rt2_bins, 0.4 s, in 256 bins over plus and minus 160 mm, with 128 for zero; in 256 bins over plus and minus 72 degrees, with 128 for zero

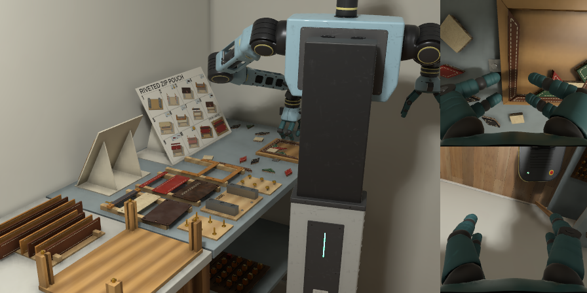R 305 -275 195, 0 0 -100, 0 100 0, 112, tips 19 -66 131, 19 66 131, -19 66 131, -19 -66 131. L 395 189 27, 1 1 -100, -97 25 0, 38, tips 19 27 112, 19 -26 112, -19 -26 112, -19 26 112. Base. Camera -1571 -73 739, 90 25 -35, 27 -96 0

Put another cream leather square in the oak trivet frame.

0 128 128 128 128 128 128 0 128 128 128 128 128 128 128 128 128 128 128 128 140 194 128 132 127 133 167 128 128 128 128 128 128 128 128 128 128 128 128 128 128 128
